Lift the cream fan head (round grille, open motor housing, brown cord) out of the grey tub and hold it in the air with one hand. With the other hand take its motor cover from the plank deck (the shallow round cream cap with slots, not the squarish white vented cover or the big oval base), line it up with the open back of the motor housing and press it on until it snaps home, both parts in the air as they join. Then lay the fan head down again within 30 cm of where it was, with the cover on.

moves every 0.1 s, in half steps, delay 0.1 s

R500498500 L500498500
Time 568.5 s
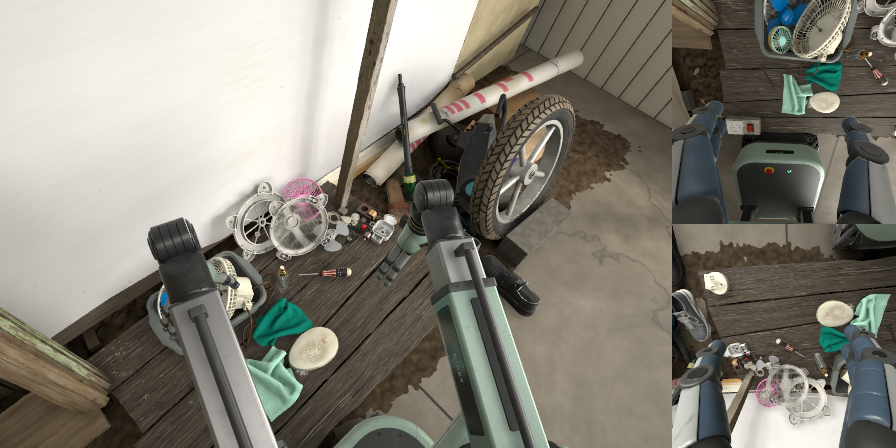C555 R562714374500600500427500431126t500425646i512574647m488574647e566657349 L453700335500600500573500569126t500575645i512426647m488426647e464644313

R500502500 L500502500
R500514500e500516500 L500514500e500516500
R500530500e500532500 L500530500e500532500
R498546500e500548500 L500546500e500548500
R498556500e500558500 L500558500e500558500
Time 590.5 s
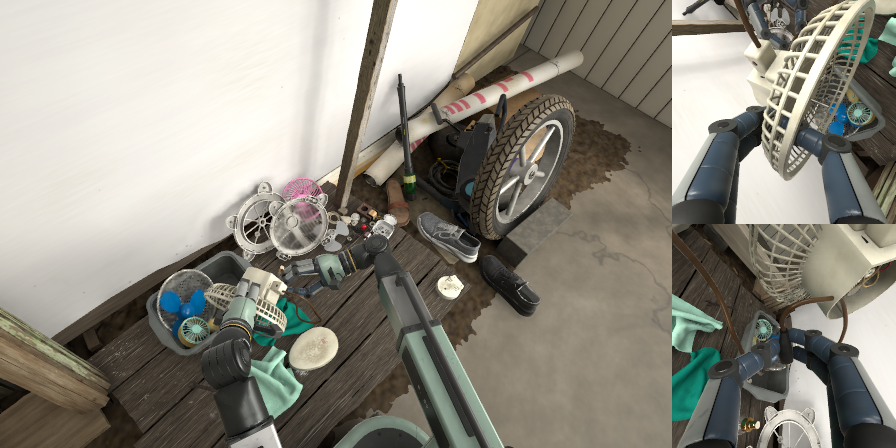C555 R492738367409531474461416537007t500489645i512511646m488514647e555716359 L472706344497564577470573438000t500501642i512489646m488486645e485674276

R508474528516536483500
R506472526516536483500
R503468521516536483500
R500466518516536483500 L500496498t500479487i500528482m500523488
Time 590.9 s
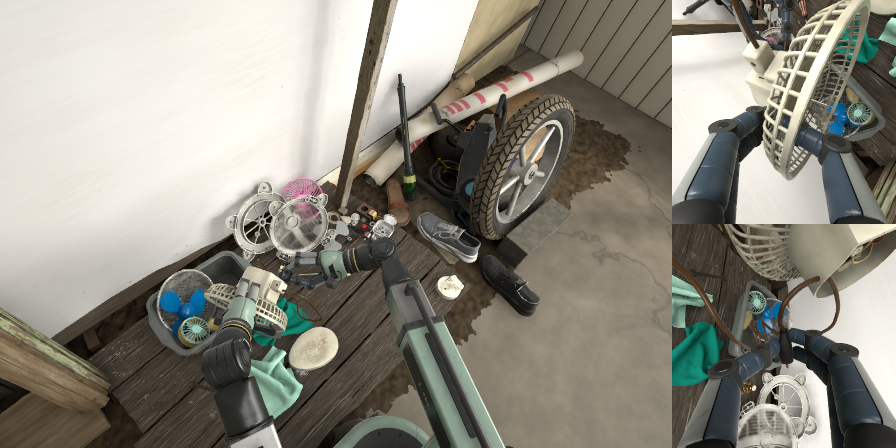C555 R494734373409542498460416537007t500489645i512511646m488514647e556707350 L472706344497564577470573438000t500501642i512489646m488486645e485674276

R498466516514534483500
R500468516513530487500
R502476517510520490500
R504484517508510494500
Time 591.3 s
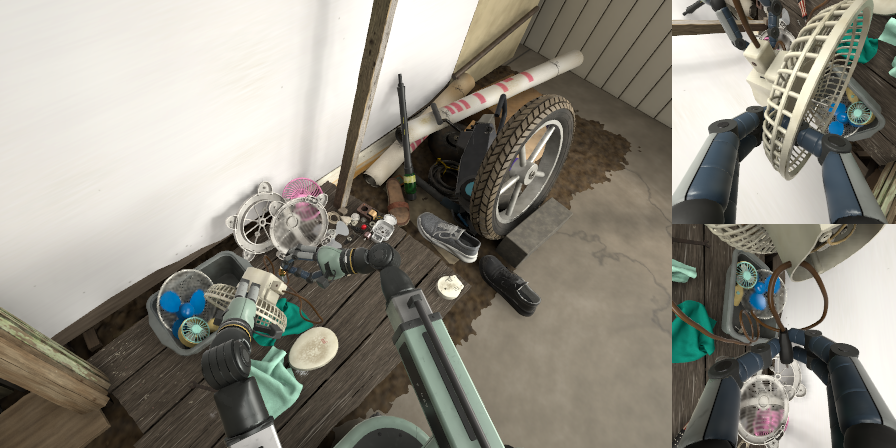C555 R494729376415550518459417538007t500489645i512511646m488514647e554699341 L472706344497564577470573438000t500501642i512489646m488486645e484674276

R502486519507502496500
R500484516509498496500
R498482516511496496500
R499480514512496494500
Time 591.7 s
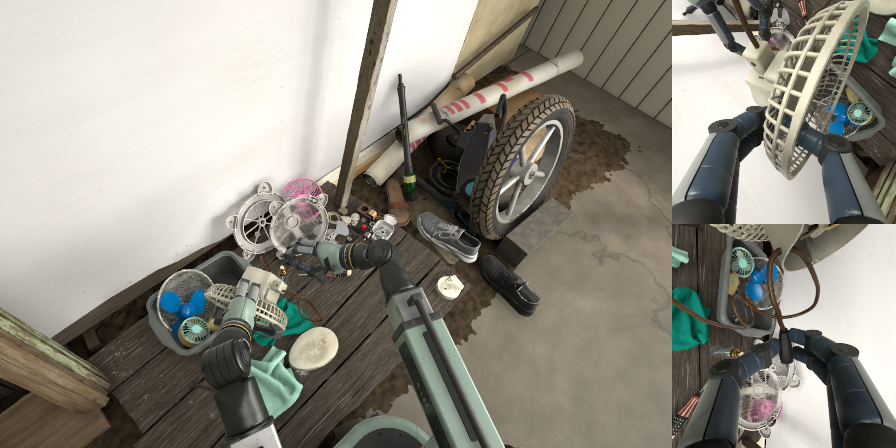C555 R494727379416551521457416533007t500489645i512511646m488514647e554697343 L472706344497564577470573438000t500501642i512489646m488486645e485675276

R499480514512496494500
R499480514512496494500
R497484512509496496500
R498486510507498497500
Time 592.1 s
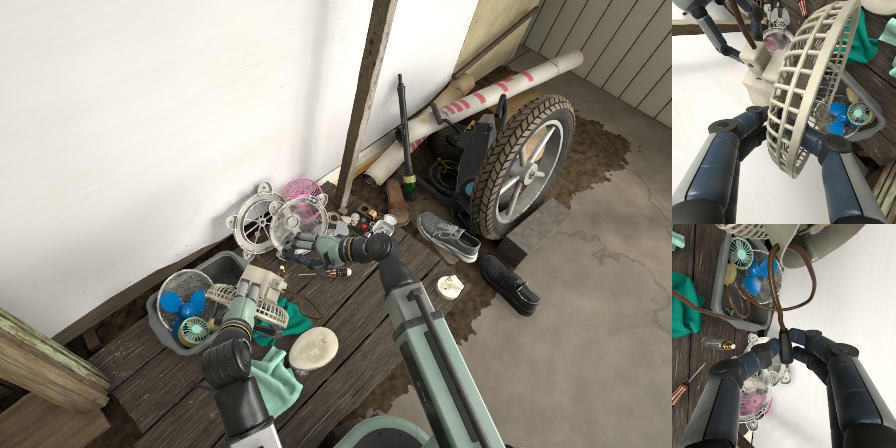C555 R494724382418552522453415526007t500489645i512511646m488514647e553694345 L472706344497564577470573438000t500501642i512489646m488487645e485675276

Lt500478486i500529481m500521489
hold
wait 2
R500494502502500500500
R501490504504500499500
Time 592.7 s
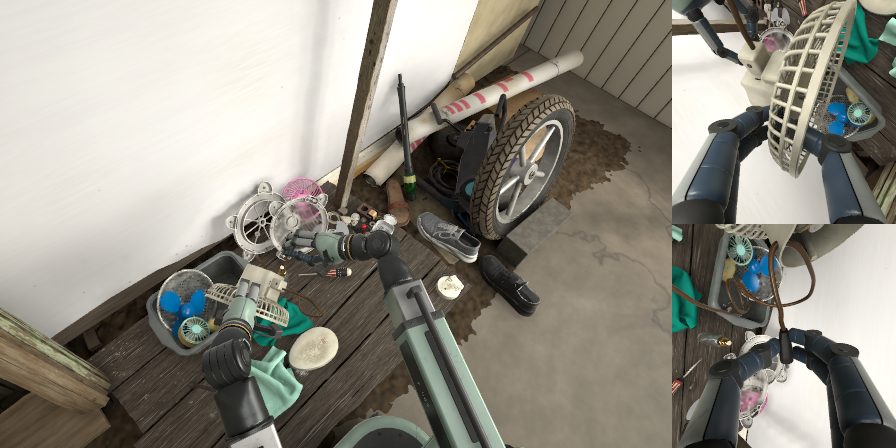C555 R494723383418552523453415524007t500489645i512511646m488514647e552693345 L472706344496564577470573438000t500501642i512489646m488487645e485675276

R501486506508500500500
R501482506512500501500
R500480508514500501500
R500480508515500499500
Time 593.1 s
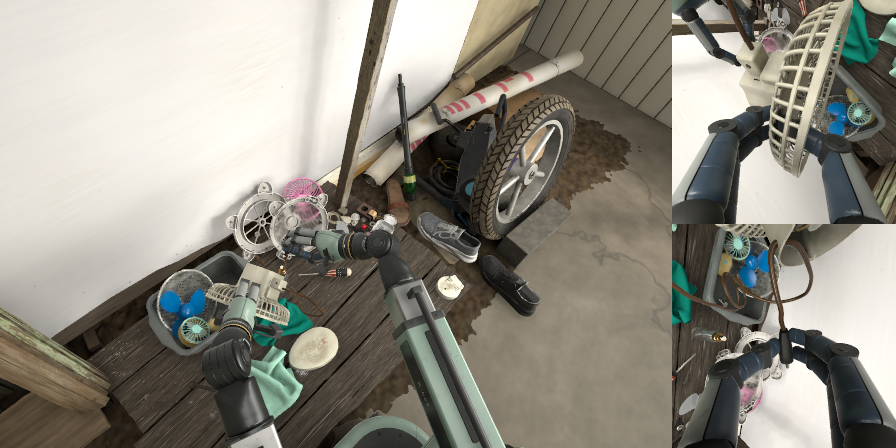C555 R494721384418551526453414518007t500489645i512511646m488514647e552692344 L472706344496564577471573438000t500501642i512489646m488488645e485675276

R500480508513500499500 Lm500519490
R498478508513498499500
R498478508513498499500
R498478508513498499500
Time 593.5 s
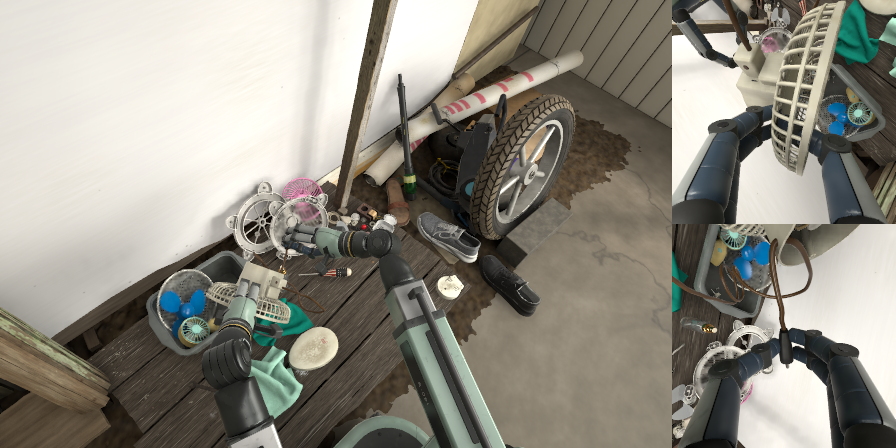C555 R494717385418549529452413511007t500489644i512511646m488514647e552690344 L472706344496564577471573438000t500502643i512489646m488488644e485675276

R500480510511498498500
R500478510511498498500
R500478510511498496500 Lt500477485m500518492
R500478508511498496500
